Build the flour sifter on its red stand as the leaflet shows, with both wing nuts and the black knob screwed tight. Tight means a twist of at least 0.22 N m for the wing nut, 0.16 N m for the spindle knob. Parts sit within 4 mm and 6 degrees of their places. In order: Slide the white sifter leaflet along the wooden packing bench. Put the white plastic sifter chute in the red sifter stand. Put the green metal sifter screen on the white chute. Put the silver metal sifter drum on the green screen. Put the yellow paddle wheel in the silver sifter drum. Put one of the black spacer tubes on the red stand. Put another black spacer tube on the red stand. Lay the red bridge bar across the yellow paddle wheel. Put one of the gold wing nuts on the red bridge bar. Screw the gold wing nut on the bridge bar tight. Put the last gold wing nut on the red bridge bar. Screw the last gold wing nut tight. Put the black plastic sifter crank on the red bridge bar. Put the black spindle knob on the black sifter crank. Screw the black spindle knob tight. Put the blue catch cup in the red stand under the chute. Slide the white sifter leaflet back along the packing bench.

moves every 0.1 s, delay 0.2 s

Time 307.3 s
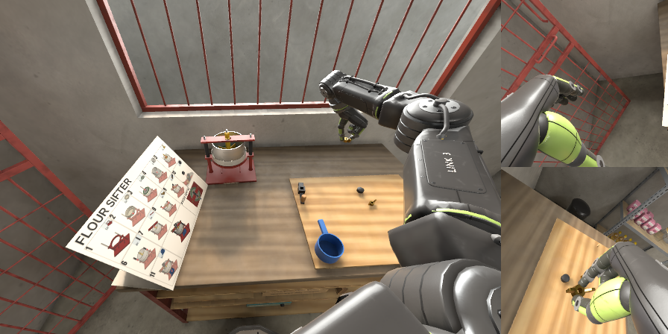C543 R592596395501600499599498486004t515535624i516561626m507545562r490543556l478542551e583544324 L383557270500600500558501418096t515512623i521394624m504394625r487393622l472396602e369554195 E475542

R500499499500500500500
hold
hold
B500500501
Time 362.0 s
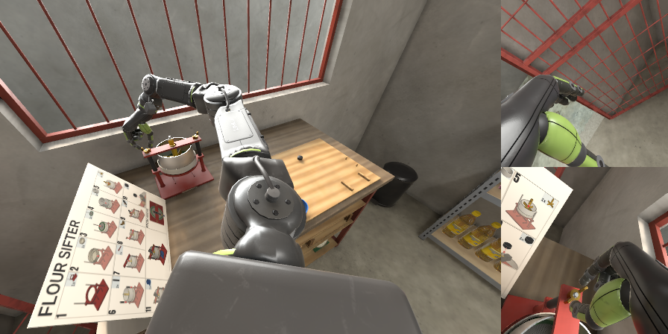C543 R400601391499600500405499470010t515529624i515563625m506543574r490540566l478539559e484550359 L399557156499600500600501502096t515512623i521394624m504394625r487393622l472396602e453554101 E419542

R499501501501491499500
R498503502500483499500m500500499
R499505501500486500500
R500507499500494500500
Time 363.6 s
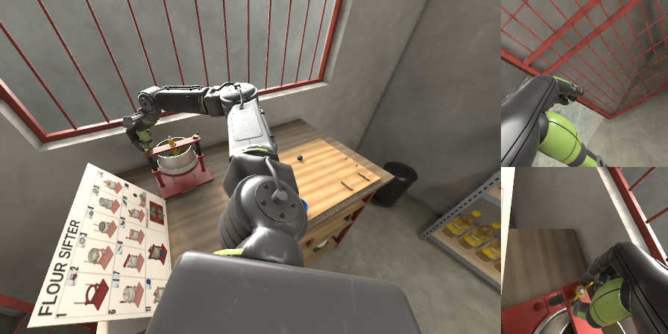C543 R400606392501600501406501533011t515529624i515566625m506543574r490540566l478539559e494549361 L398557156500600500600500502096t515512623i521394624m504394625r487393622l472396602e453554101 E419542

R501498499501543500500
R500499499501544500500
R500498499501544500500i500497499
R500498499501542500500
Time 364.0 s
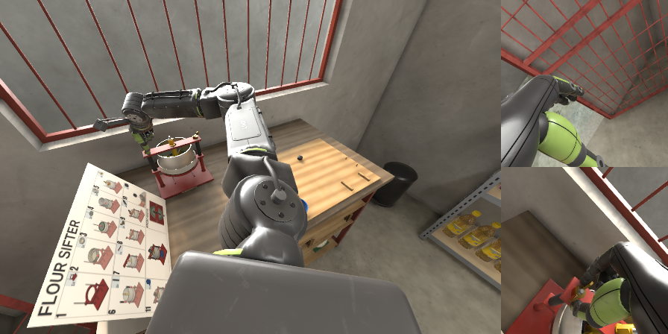C543 R400605391501600500447500585011t515529624i515566626m506543574r490540566l478539559e488548360 L398557156499600500600501502096t515512623i521394624m504394625r487393622l472396602e453554102 E419542

R499499499500539500500e463492487
R499499499500533500500
R499498499501527500500
R499499499500517500500i499500500
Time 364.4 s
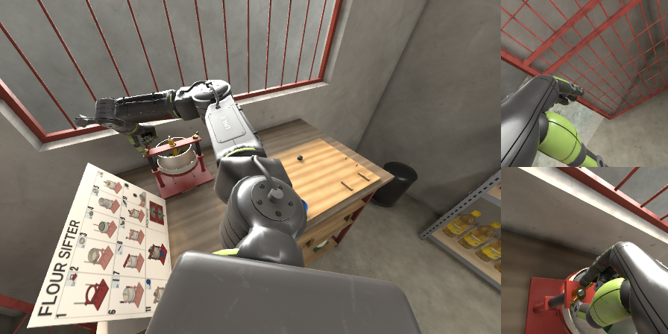C543 R400606391501600500503500600011t514528624i515564625m506543574r490540566l478539559e473546355 L399557156499600500600501502096t515512623i521394624m504394625r487393622l472396602e453554101 E419542

Rt503501500i500501500
hold
Rt504501500
R500498500500501500500
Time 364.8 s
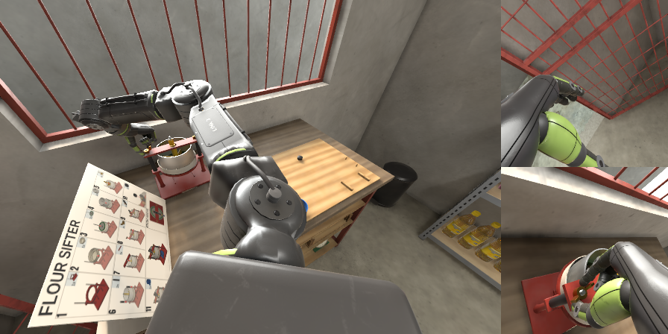C543 R399606391501600501524499597011t513528624i515564625m506543574r490540566l478539559e468546353 L399557156499600500600501502096t515512623i521394624m504394625r487393622l472396602e453554102 E419542

R500499500500509500500t504501500
R500499500500519501500
R499499500500517501500
R500499499500509500500
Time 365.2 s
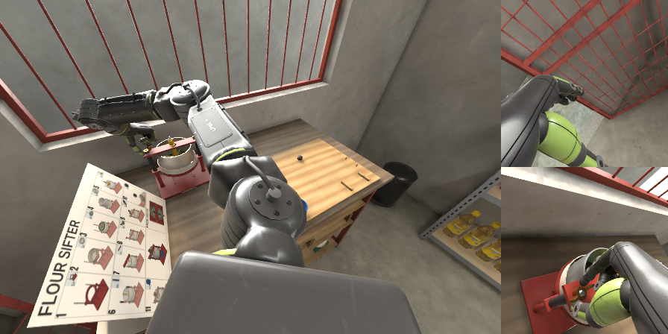C543 R399606391501600500529499596011t514528624i515565625m506543574r490540566l478539559e466546352 L398557156499600500600501502096t515512623i521394624m504394625r487393622l472396602e453554101 E419542

hold
Rt503501500
hold
Rt502501500
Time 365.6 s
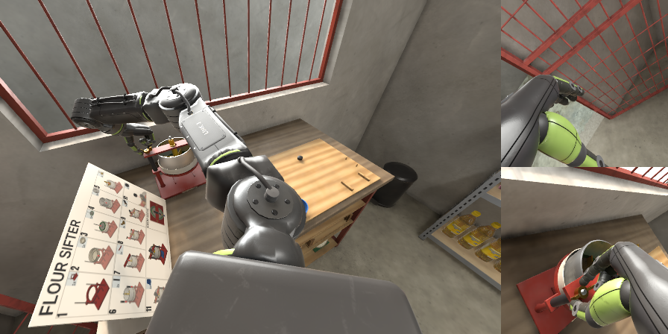C543 R399606391501600500544500590011t516528624i515565625m506543574r490540566l478539559e462547350 L399557156500600500600500502096t515512623i521394624m504394625r487393622l472396602e453554102 E419542

R500499501501503500500
R500499501501514500500t501502500
R501499501500520500500
R501499500500513500500
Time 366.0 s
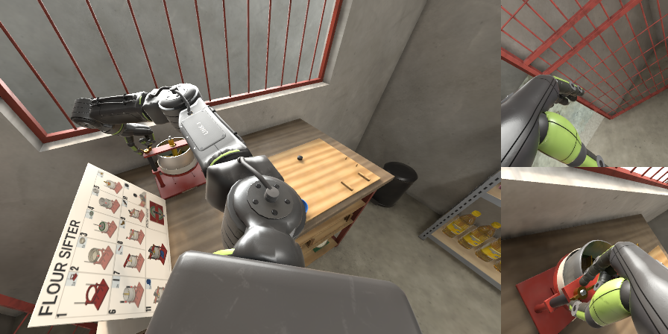C543 R399606391501600501547499588012t516528625i515565625m506543574r490540566l478539559e459547348 L399557156499600500600501502096t515512623i521394624m504394625r487393622l472396602e453554102 E419542

R501499500500505500500t501502499
hold
hold
R502499500500481500500t501502500e520493513
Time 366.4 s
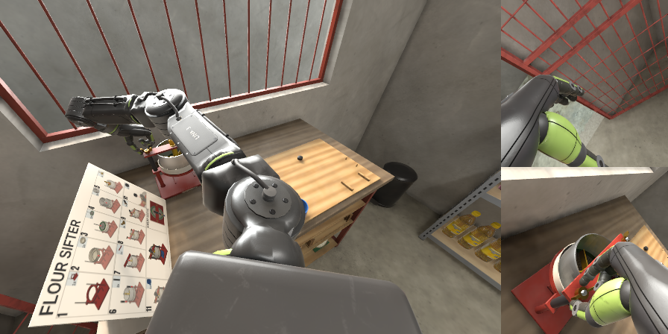C543 R399606391501600500561499579011t515528624i515565625m506543574r490540566l478539559e456548346 L399557156500600500600500502096t515512623i521394624m504394625r487393622l472396602e453554102 E419542

R501499499500461500500t501499500i500503500
R503498499499455500500
R504498498499458500500t499497500e543496519
R503496498500464500500
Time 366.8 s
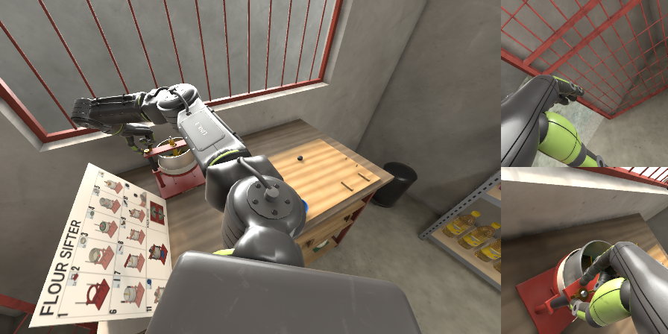C543 R399606391501600501529499596011t516528624i515566625m506543574r490540566l478539559e469546353 L399557156500600500600500502096t515512623i521394624m504394625r487393622l472396602e454554101 E419542

R502493498500471500500
R501488499500483501500
R501485500500494501500
R501484500
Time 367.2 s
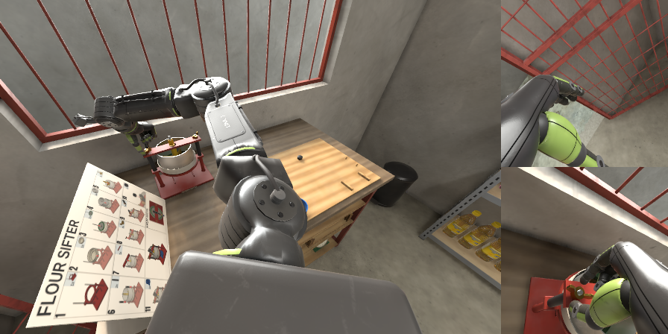C543 R400603391501600501481499598014t515526624i515567625m506543574r490540566l478539559e481545358 L398556156499600500600501502096t515512623i521394624m504394625r487393622l472396602e452554102 E419542

R501486499
R501492499
hold
hold
